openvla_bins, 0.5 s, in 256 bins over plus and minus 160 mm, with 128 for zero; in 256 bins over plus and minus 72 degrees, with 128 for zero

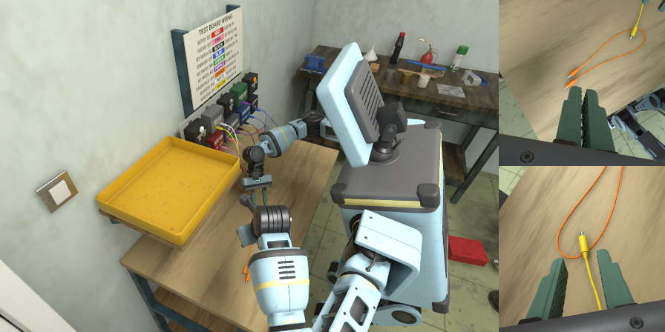R 44 160 1166, 14 99 7, -97 15 -18, 31. L 11 205 830, -18 40 90, 92 -25 30, 4. Base. Camera 981, 1 -75 -66

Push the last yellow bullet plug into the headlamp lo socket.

128 142 138 128 128 128 72 128 128 128 128 128 128 16 128 128 128
